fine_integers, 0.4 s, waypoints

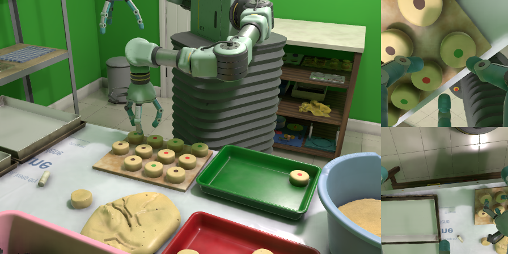R 450 -56 333, 0 0 -100, 0 100 0, 142, tips 0 -82 147, 71 41 147, -71 41 147. L 495 225 75, -1 1 -100, 38 -93 -1, 60, tips 0 39 146, 33 -19 147, -33 -19 146. Base. Camera 963 1281 649, -47 -76 -45, -86 52 2
44968,-5583,33328,-41,-31388,3,14210,0,-8183,14668,7071,4081,14673,-7069,4080,14674,49492,22488,7533,-30746,-6054,118,6038,0,3871,14641,3265,-1903,14662,-3290,-1915,14633,0,0,0

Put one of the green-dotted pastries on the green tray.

44923,-5600,33342,-41,-31381,-5,14210,0,-8180,14669,7068,4079,14675,-7068,4079,14675,51074,20246,6800,-30747,-6156,1,6041,0,3872,14636,3291,-1930,14669,-3235,-1927,14703,-10,-10,-3
